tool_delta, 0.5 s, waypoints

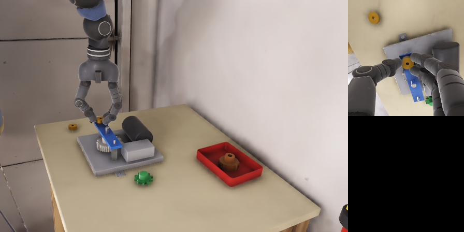R -187 428 864, -1 100 0, 99 0 16, 15, tips 0 -20 176, 15 18 178, -15 19 178. Camera 1371, 3 43 90, 100 -8 0

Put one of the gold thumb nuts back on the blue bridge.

R502501500500499561485t500513495i500490496m500490496
